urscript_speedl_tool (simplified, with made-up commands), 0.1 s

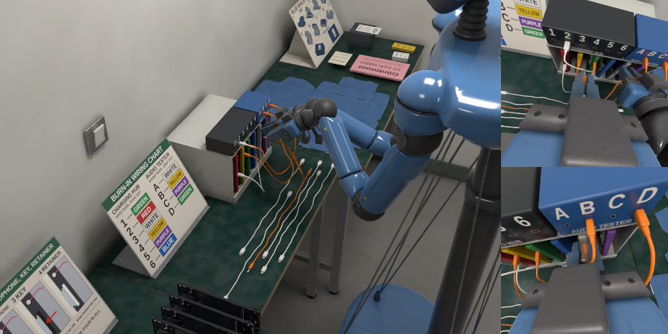R 48 1226 1782, -73 59 33, 41 0 91, 17. L 66 1144 1625, -70 64 32, 41 0 91, 8. Base. Camera 1395, 0 62 79, 100 1 0

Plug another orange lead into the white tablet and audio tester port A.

right: speedl(in_tool([0.000, 0.000, 0.000, 0.00, 0.00, 0.00]), a=5)
right: rq_move(209)
left: speedl(in_tool([0.000, 0.000, 0.000, 0.00, 0.00, 0.00]), a=5)
left: rq_move(255)
set_base([0.000, 0.000, 0.00])
